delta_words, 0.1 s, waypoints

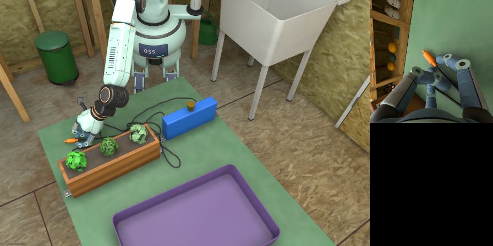R -364 903 666, -64 75 -15, 73 66 18, 30, tips 0 29 102, 17 9 146, -17 10 146. Base. Camera 1723, 3 77 64, 100 -4 0

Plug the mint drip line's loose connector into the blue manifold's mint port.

R down 3 ccw 1 close 28t500500499i484492494m515492494 B500500500
